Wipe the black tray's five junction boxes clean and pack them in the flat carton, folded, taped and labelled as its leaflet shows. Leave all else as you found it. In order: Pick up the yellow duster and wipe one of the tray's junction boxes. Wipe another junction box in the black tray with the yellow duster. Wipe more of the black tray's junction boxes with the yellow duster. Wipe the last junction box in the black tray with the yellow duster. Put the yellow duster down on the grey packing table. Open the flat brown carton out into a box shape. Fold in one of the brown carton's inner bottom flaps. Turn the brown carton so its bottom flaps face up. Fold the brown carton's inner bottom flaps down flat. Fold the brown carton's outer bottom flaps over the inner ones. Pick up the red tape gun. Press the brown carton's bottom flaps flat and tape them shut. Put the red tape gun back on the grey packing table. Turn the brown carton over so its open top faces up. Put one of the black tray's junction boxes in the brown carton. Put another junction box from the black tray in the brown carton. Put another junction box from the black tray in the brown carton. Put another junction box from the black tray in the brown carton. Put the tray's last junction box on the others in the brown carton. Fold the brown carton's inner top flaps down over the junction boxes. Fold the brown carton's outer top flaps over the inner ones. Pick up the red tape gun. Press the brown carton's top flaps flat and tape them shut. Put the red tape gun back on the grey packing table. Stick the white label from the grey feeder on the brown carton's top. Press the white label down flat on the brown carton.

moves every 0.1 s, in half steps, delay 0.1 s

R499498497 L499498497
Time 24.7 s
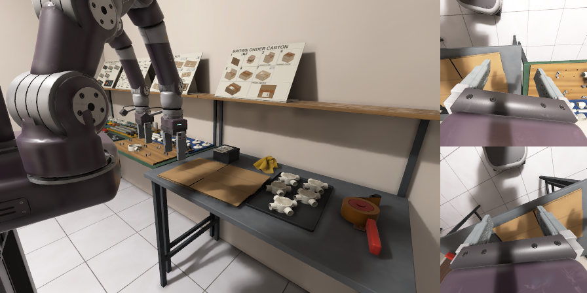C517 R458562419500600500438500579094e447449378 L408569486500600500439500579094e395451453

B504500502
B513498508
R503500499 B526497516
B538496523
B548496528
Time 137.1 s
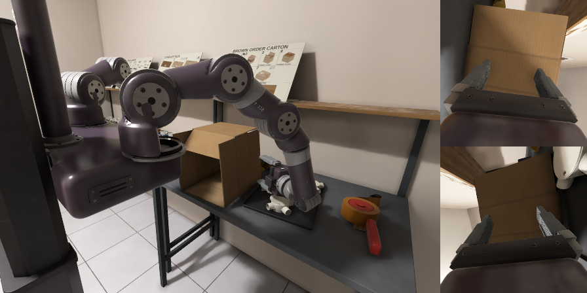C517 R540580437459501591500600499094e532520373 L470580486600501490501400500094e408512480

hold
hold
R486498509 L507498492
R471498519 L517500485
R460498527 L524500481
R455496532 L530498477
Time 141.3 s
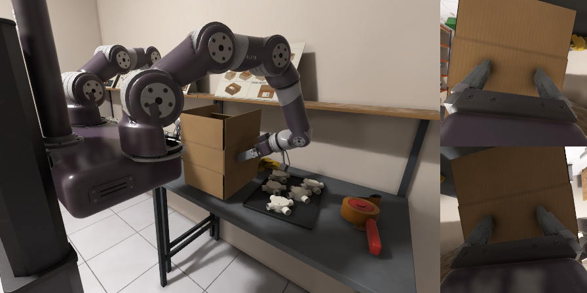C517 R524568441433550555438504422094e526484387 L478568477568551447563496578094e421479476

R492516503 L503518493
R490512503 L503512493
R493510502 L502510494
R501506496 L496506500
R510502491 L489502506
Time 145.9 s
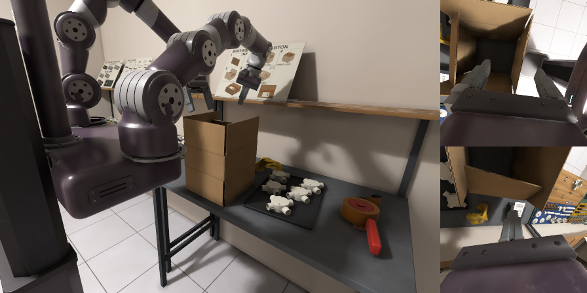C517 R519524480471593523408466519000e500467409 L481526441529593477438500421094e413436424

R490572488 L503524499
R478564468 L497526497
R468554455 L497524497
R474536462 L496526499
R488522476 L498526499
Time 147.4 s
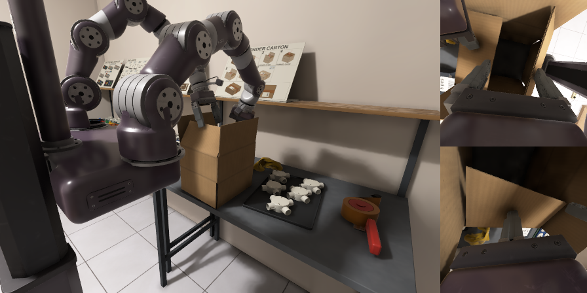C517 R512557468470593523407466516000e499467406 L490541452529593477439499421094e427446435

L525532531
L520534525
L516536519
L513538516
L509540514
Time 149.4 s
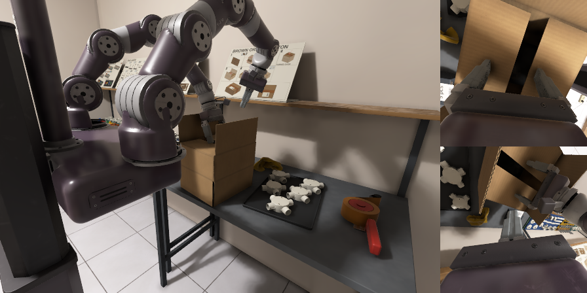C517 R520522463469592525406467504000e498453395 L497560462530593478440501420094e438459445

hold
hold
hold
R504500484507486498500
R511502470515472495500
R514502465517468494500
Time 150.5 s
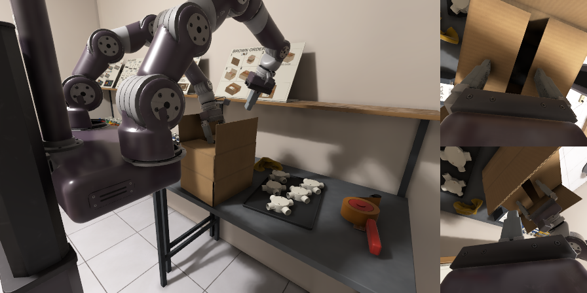C517 R525524453465589529409476466000e500450389 L497560462530593478440501420094e438459445

R512502464516466493500
R512504464516468493500
R514504465516468493500
R514502465517466494500
R511508466517466494500
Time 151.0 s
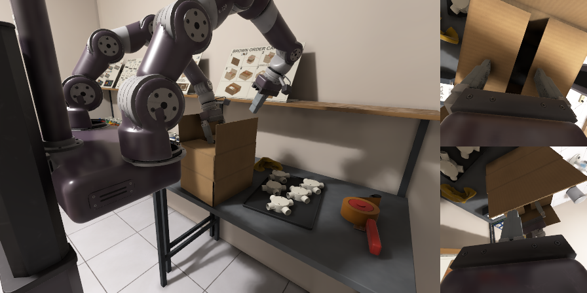C517 R529525443461587531424489436000e503450384 L497560462530593478440501420094e438459445

R508518469515470495500
R500544483510480495500
R487568499505490498500
R470556516
R460528525
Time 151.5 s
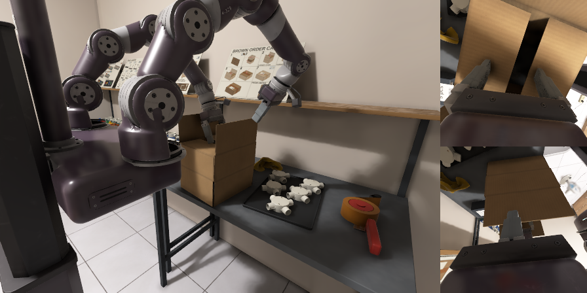C517 R530534438457584532440500420000e506453383 L497560461530593478440501420094e438459445

R456514530
R456514530
R456520530
R455526532500500500500
R457538528
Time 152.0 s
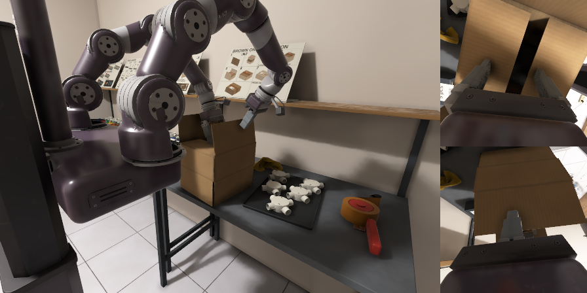C517 R519540446458585532440500420000e503453387 L497560462530593478440501420094e438459445

R458546525
R465548519
R473546513 L499496497
R482544508 L499460497
R488540504 L497420497
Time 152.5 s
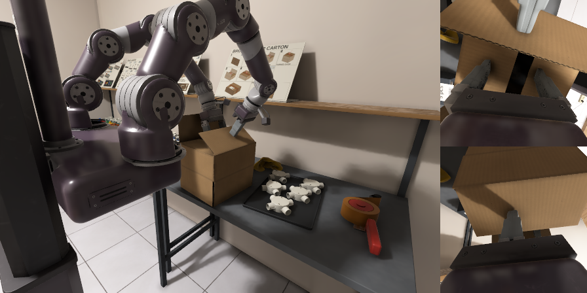C517 R510551452457584532440500420000e501458394 L497560462530593478440501420094e438459445

R492534499 L500398496
R493538495 L501388496
R497524497 L495396502
R499514497 L492404505498500499500
L493438502
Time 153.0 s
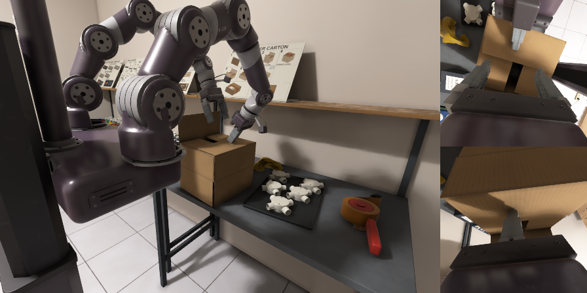C517 R509557453457584532440500420000e502461396 L497536462530593478440501420094e430448439

L496476500
L500496500
hold
L495498502498500499500
L468492522495500496500
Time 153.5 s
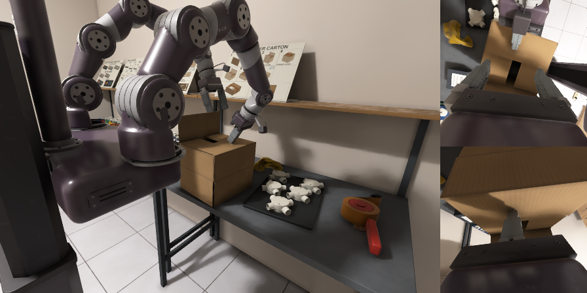C517 R509557453457584532440500420000e502461396 L496528462530593478440501420094e427446438

L438486545493500491500
L423488556492500488500
L421494560492500488500
L424504559491500490500
L431516553493500491500
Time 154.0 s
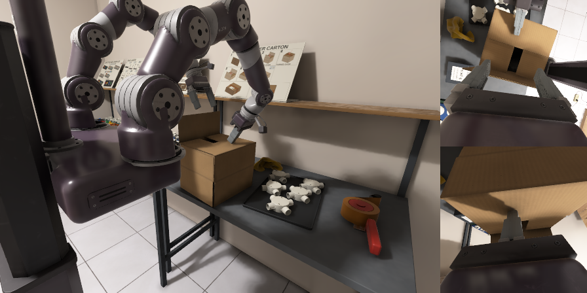C517 R509557453457584532440500420000e502461396 L481526474538588472440501420094e418444443

L461542530496500494500
L492564505
R500510496 L522554483
L540530468500500500500
L546514464
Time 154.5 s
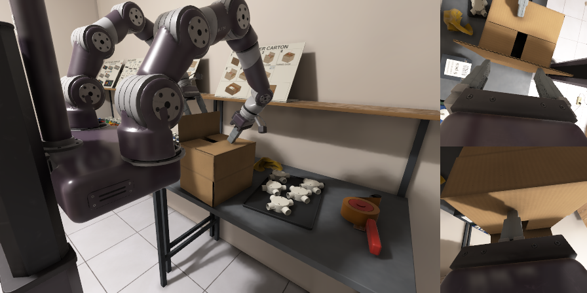C517 R509557453457584532440500420000e502461396 L474537480542585468440500420094e417449450

L543514465
L543522467
L544532470
L541538471
L538542474
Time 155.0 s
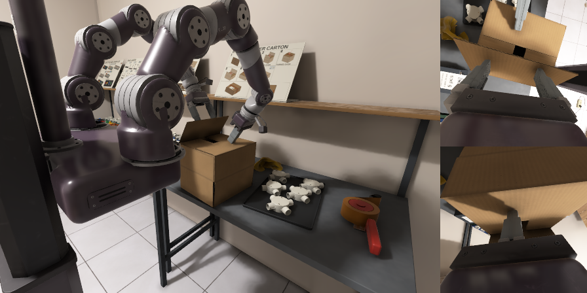C517 R509557453458585532440500420000e502461396 L485542470542585468439500421094e424451449

L532544478
L525542484
L517538489
L513536494
L508530497
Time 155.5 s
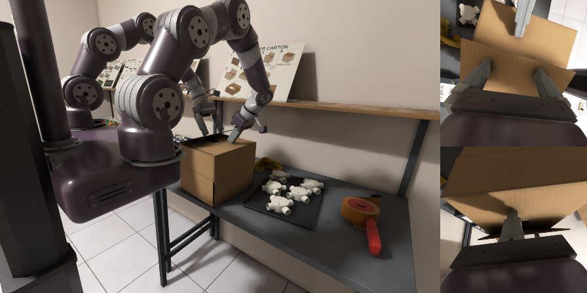C517 R509557453458585532440500420000e502461396 L492553465542585468439500421094e431457449

L503520499
L502512501
L500508500
L500506500
R496508499 L500502500
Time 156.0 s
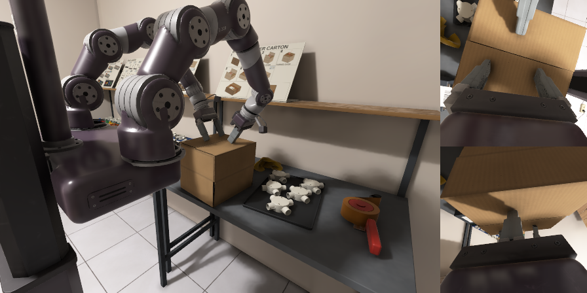C517 R509557453458585532440500420000e502461396 L493558465542585468440500420094e433460450

R496498499 L500494500
R499486497 L500482500
R502470494 L495468502
R508460490 L489458506
R517448483 L479446511
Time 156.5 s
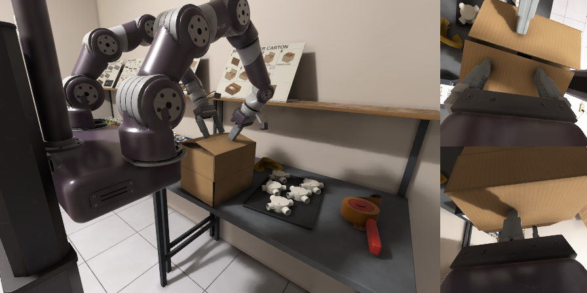C517 R510553453457585532440500420000e501459395 L493554466542585468440500420094e431458449

R528438478 L469438518
R537432471 L462432526
R540436468 L457434528
R528458478 L469458520
R510484491
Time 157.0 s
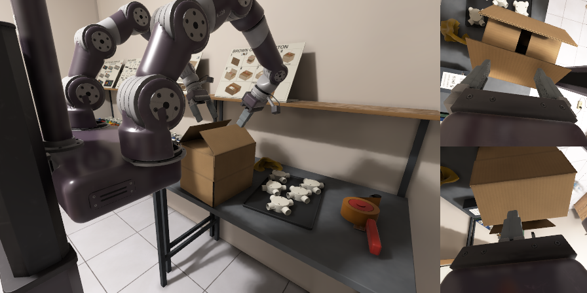C517 R518538446458585532440500420000e501452388 L484538472543585469440501420094e422450447

hold
hold
R513480501506494496540 L496496499
R530466501514490492540 L497492497
R559488501525482486540 L499490497
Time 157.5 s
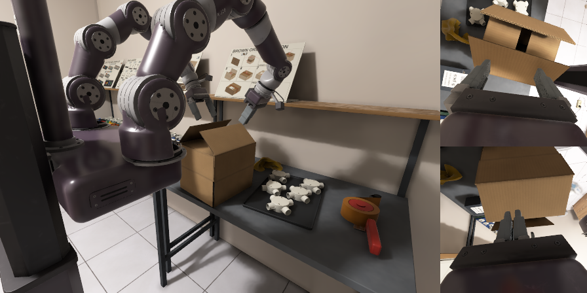C517 R521535446458585533442503418024e501452386 L484537472542585468440500420094e421449447

R585520501534472479521 L499492497
R598540495537470471500 L501494498
R601546489536470469500 L500494500
R599548482535472464500 L498492499
R597550475532474461500 L497492497
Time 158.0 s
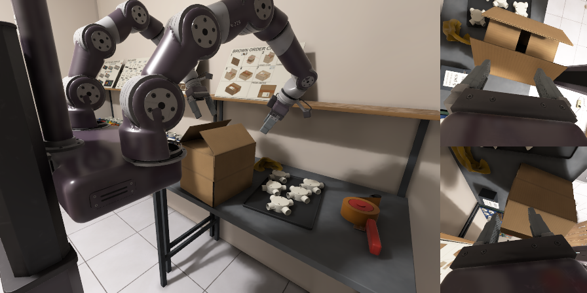C517 R544542445466581548469539413060e513459384 L484535472542585469440500420094e421448447

R596550466528474459500 L497492497
R595552459527474457500
R595554453524476454500 L498494499
R593556448521478452500 L498492499
R589558440517478451500 L498492499
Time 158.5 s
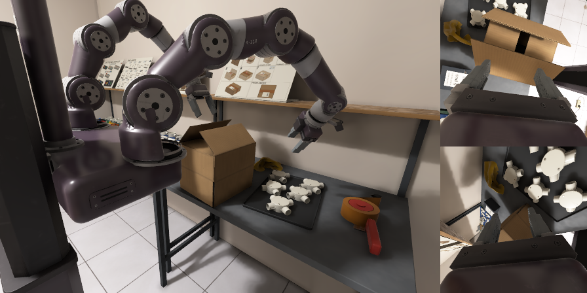C517 R571555436482577561510564423060e526473378 L484534472542585469440500420094e421448446

R585558434515478450500 L496494499
R582558426510480450500 L496494499
R578560421507480449500 L498492499
R573562417503480448500 L498492499
R566562412499482446500 L496494499
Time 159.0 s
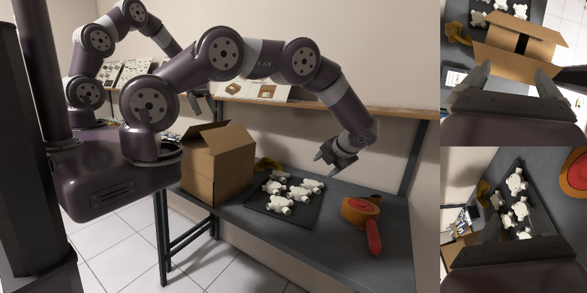C517 R593571417502573568553557437060e535488367 L484532472542585469440501420094e420447446

R560562405495482447500 L496494500
R553564400490482447500 L496492500
R548564398488482448500 L496492499
R541562398486484452500 L496494499
R530552411485486460500 L497494501
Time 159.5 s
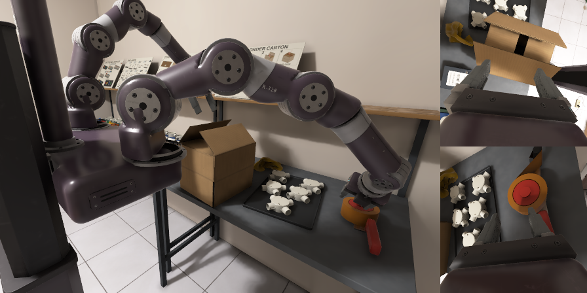C517 R609588391524571566583520447060e539505353 L484531472542585469440500420094e420446445

R518542430486490469500 L497492501
R509522459490496481500
R501506485
hold
R497498501
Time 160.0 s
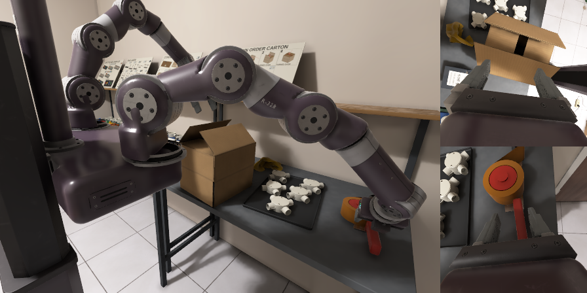C517 R613596379534571562588500452060e538513346 L484530472542585469440500420094e420446445

hold
hold
L496498499
L494498500
hold
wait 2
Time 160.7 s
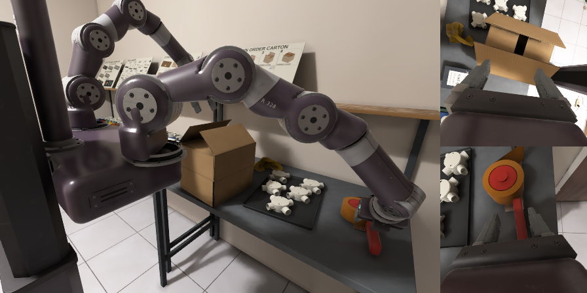C517 R613596379534571562588500452060e538513346 L484530472542585469440500420094e419446445

R506506507500498500500
R517518513
R521528517500496500500
R520532516
R512532513
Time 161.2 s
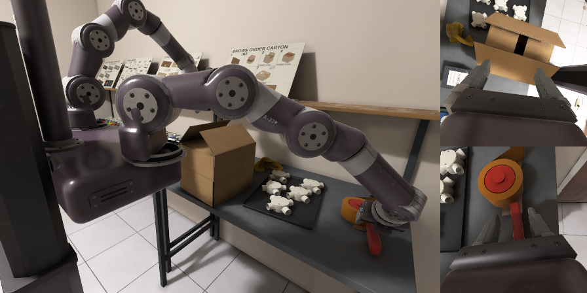C517 R617601382532571562589501454060e539521347 L484530472542585469440500420094e419446445

R505530510
R502524507501500498500
R500518504
R499510502
hold
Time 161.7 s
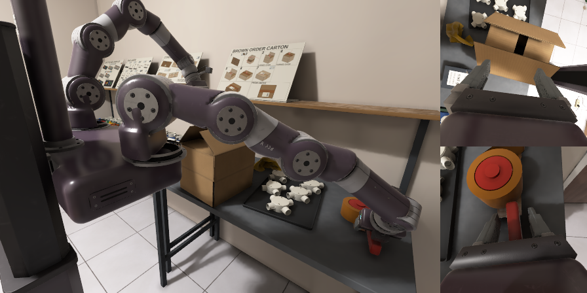C517 R618608384532571563589501454060e539534349 L484530472542585469440500420094e419446445

hold
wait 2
R497498501501500498460
R497498501501500498460
R497498501500500500460
R496498500502500501490
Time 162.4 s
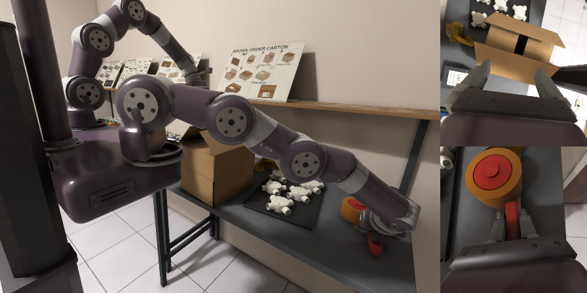C517 R619608384533571562589500454027e538535349 L484530472542585469440500420094e419446445

R496498500502500501490
R496498500502500501490
hold
hold
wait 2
R496484500
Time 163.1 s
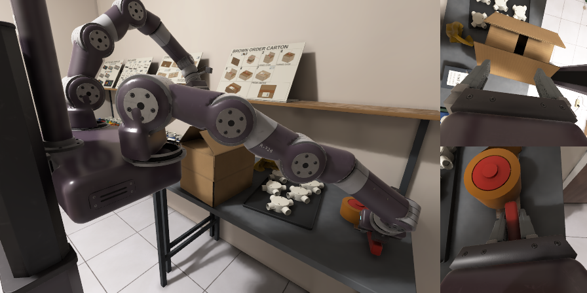C517 R619608384532571562589500454026e538535349 L484530472542585469440500420094e419446445

R494468500
R493446497
R485434494
R477424487
R470426482
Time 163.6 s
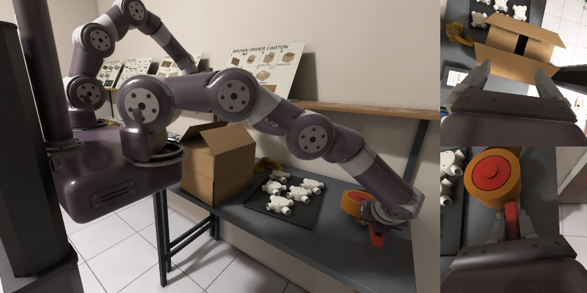C517 R617599383533571562589500454026e539522348 L484530472542585469440500420094e419446445

R472436483
R479450488
R490470494
R494486498
hold
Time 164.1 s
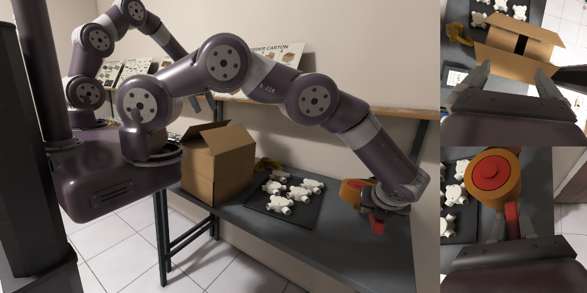C517 R612588380532572562589500454026e537506346 L484530472542585469440500420094e419446445

hold
hold
hold
R497490501
hold
hold
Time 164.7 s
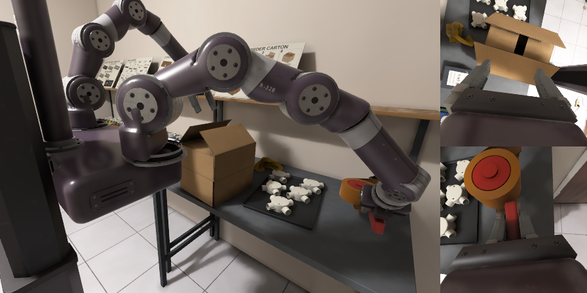C517 R612587380532571562589500454026e537505346 L484530472542585469440500420094e419446445

hold
R480482512506506511500 L525484484491488490500
R464470527510514525500 L555468470480476479500
R447458537509518538500 L578450459470466471500
R434452543509522544500 L593436459462456466500
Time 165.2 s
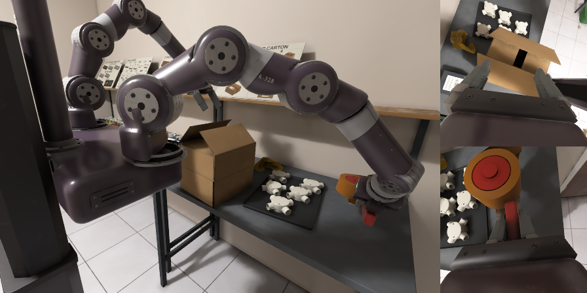C517 R607584384528573562584513448026e536500348 L492525468554577466449498414094e420446444

R424446546509524549500 L593426465458452465500
R416446545508524550500 L585424473455452466500
R411444541504524551500 L573426483453452467500
R410444538503524548500 L563426492452450469500
R410442538500524545500 L552430503451450472500
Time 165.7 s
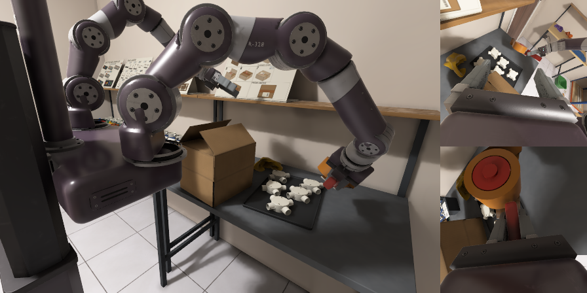C517 R586571395508579561556547431026e531481355 L516507460585544473486470406094e421445438

R411442541499522540500 L543436510450452474500
R419440548502518535500 L532444517449452476500
R429438556502516529500 L524452522447452477500
R438434562502512522500 L513462527446452479500
R443432566504508519500 L504472529445454481500
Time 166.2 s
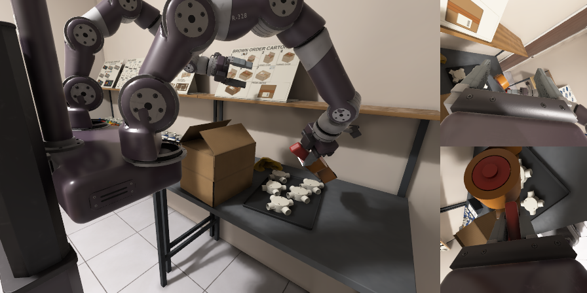C517 R566557408493581559524558422026e521464362 L526492464598518500513429431094e421444433

R446434569505506515500 L495480530445454481500
R447434570506506513500 L489492530444454483500
R447432570506504511500 L481500527444456485500
R446432569507504509500 L475510525443456487500
R444432568510502508500 L471520521442456489500
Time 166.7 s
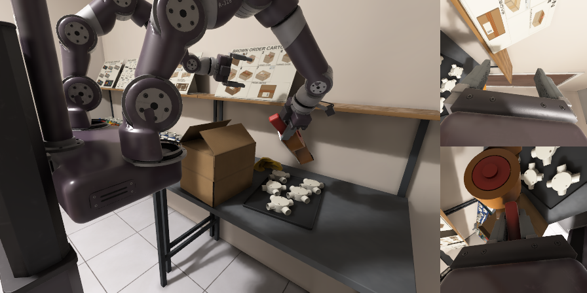C517 R552540426486578561511563423026e510454369 L525490472594512532519403483094e420443427

R443434566510502508500 L465530514440456488500
R440434562507502509500 L460536508440456488500
R436432561509500510500 L456542502442458489500
R433432558509500510500 L453548495442458489500
R430434554509502510500 L449554487440458490500
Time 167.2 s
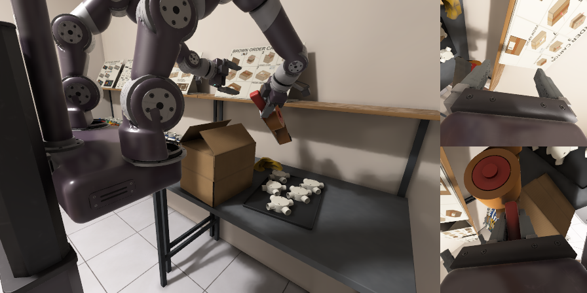C517 R536524443480573566503567426026e499446373 L515500475578527556503409540094e419441422

R428434549508502512500 L448556478440458490500
R424434546508504514500 L447558471442458489500
R421432543509506516500 L446562462442456490500
R421434538507508520500 L447562454442456490500
R426436536506514524500 L446560445442456490500
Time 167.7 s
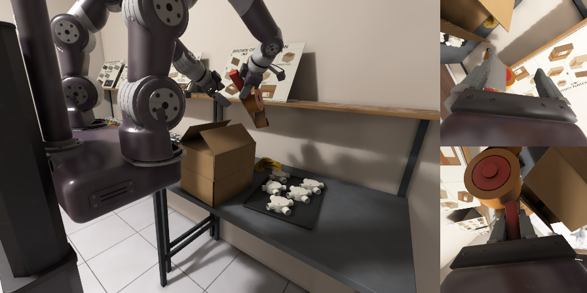C517 R516508456474566570490570430026e488440373 L502516468559553561471443577094e417439419

R431438534504522527500 L446558439442456490500
R442444529503528531500 L449556431442454490500
R453450523502530533500 L453552428446454490500
R468460518501528530500 L460542436453462493500
R480470512501524524500 L471532448464470495500
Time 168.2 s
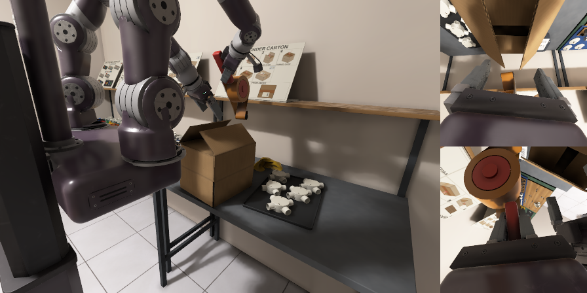C517 R501494464473559576455563436026e478436369 L489530451543576548435489575094e416437415

R489484506501514513500 L482518469477482498500
L492506488
hold
hold
hold
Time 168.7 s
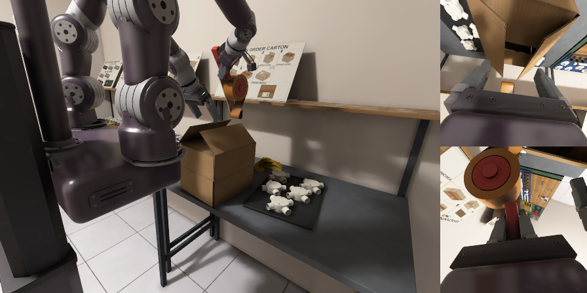C517 R500492466475557578444558440026e476435368 L486533446539582542427500569094e416436414

hold
R497496497
hold
hold
L502516501
L504534501
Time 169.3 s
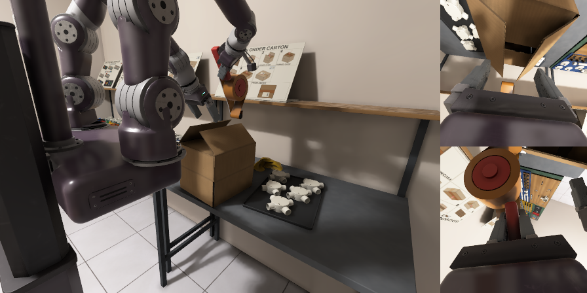C517 R500492465475557578444558440026e476435368 L487534446539582542427500569094e416436414

L502540501
L498538499
R497496497 L496540499
L496542499
L497544497
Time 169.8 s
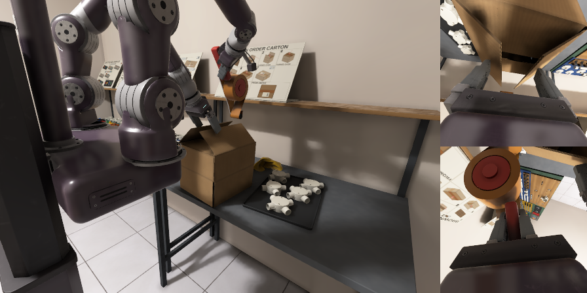C517 R499492465475557578444558440026e476435368 L487545447539582542427499569094e422442416

L499544497
L498538499
L496534499
L496530499
L496526499
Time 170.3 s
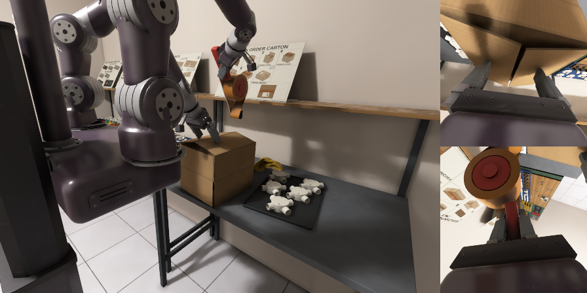C517 R499492465475557578444558440026e476435368 L487555447539582542427500569093e427449416

L496520499
L496516499
hold
hold
R498502499 L496510500
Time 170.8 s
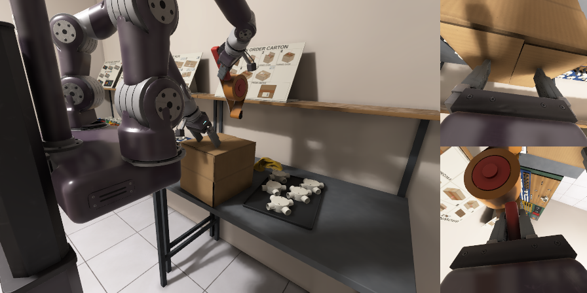C517 R499492465475557578444558440026e476435368 L488558447540581542427500569093e428452416

R498508499 L496512500
R498510499 L496514500
R502510505
R520528525496500505500
R542550546489500511500
